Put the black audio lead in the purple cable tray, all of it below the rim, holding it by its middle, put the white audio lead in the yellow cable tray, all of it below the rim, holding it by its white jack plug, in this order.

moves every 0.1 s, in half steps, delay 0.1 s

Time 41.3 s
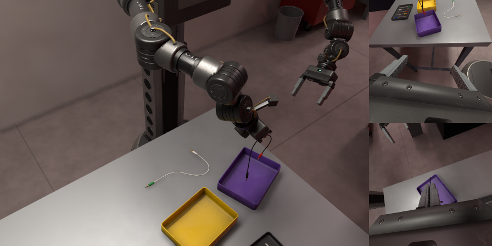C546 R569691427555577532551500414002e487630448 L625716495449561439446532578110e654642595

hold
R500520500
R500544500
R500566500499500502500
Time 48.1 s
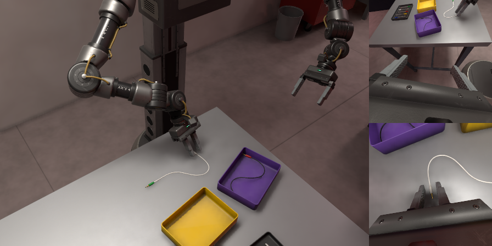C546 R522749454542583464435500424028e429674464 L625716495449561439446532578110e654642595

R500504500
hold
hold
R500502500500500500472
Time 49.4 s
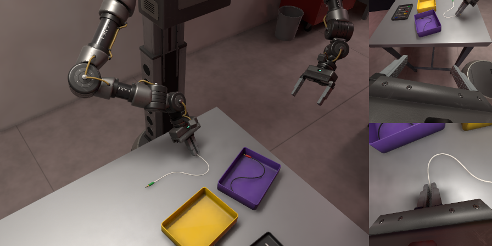C546 R522749454542583463435500424007e429675465 L625716495449561439446532578110e654642595

R497464496
R497454494
R497446494
R495436493
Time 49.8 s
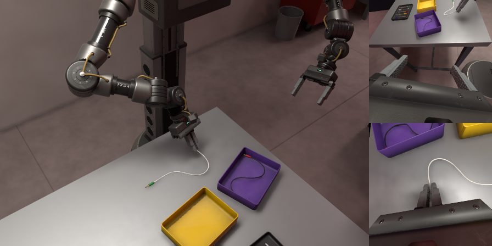C546 R521742453542583463434500424007e429671462 L625716496449561439446532578110e654642595

R493424487498500499500
R493414484
R491406484498500499500
R489398483
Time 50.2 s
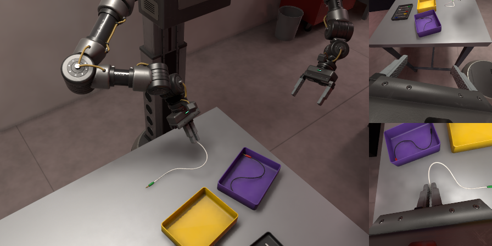C546 R520726451543582463435500424007e429662458 L625716495449561439446532578110e654642595

R488394480498500499500e505428475
R487390477498502499500e501408473
R486392476498502499500e495396479
R485392473e484394487
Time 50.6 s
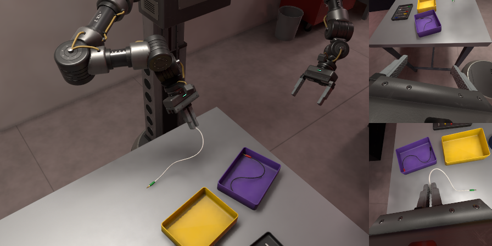C546 R518704447544581461434500425007e430647453 L625716495449561439446532578110e654642595

R486396472499500497500e475400500
R488400468e474410506
R487406461499502497500e475428512
R490414451496502498500e477442513
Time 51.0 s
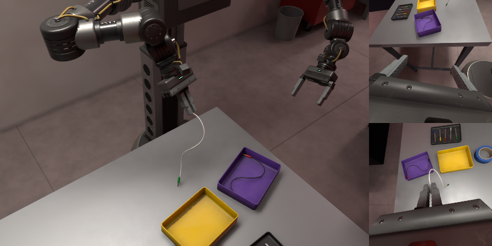C546 R515682441545580460434500425007e425626452 L625716496449561439446532578110e654642595

R492430443496500498500
R497436435497500496500
R498448426497502496500
R499458419
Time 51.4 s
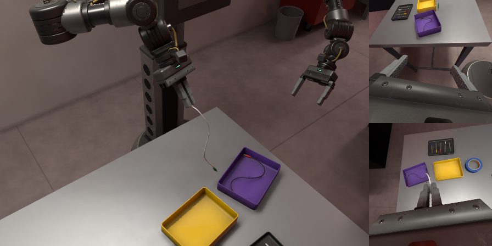C546 R513666429547578459434500425007e421618455 L625716496449560439446532578110e654642595

R501468411496502498500
R504478402
R505488400496502498500
R506494403
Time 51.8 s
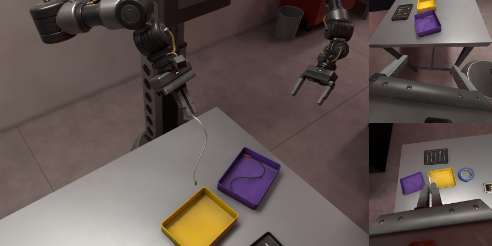C546 R513659410547577457433500426007e423617454 L625715496449561439446532578110e654642595

R504498411496502498500
R503500420496502498500
R504500431
R504500443496500498500
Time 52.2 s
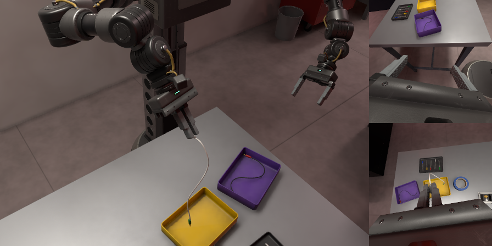C546 R514658391548576456432500426007e429617451 L625716495449561439446532578110e654642595

R504502452
R503502461
R501500473
R501500485
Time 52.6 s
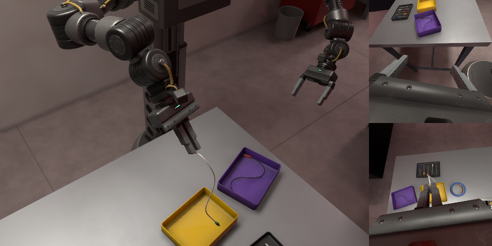C546 R514658380549575455433500426007e435617449 L625716495449561439446532578110e654642595

R502498492
hold
hold
R499500502
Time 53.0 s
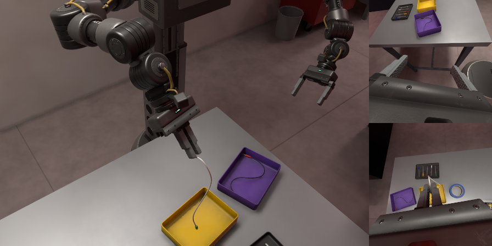C546 R515658377549575455432499426007e436617449 L625716495449561439446532578110e654642595

hold
hold
hold
hold
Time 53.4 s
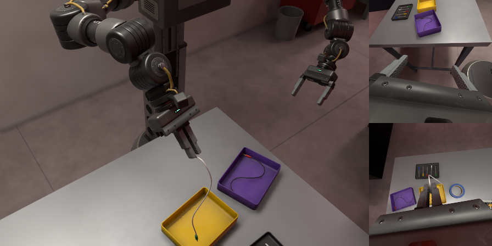C546 R515658378549575455432499426007e436617449 L625716495449561439446532578110e654642595

hold
hold
hold
hold
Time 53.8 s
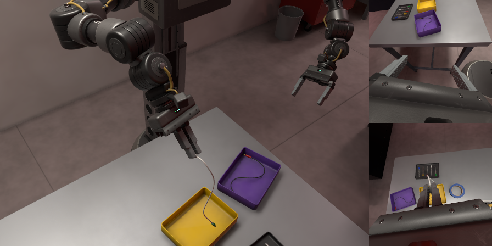C546 R515658378549575455432499426007e436617449 L625716495449561439446532578110e654642595

hold
R500500500
hold
hold
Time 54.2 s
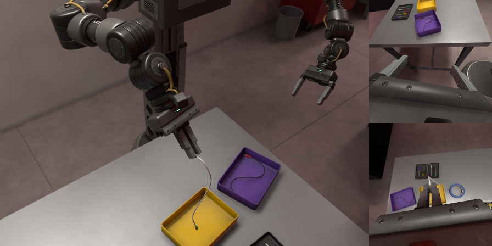C546 R515658378549575455432499426007e436617449 L625716495449561439446532578110e654642595

hold
hold
hold
hold
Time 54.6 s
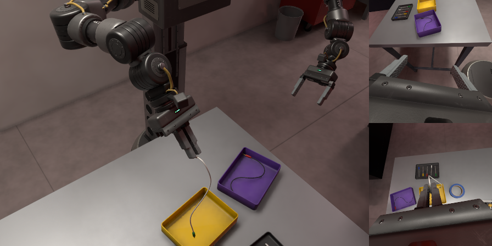C546 R515658378549575455432499426007e436617449 L625716495449561439446532578110e654642595

hold
hold
hold
hold
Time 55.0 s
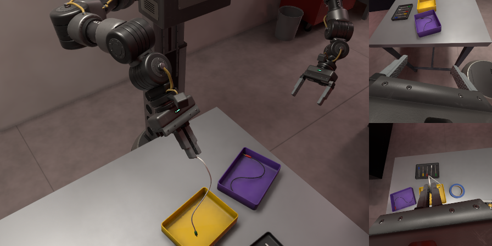C546 R515658378549575455432499426007e436617449 L625716495449561439446532578110e654642595

hold
hold
hold
hold
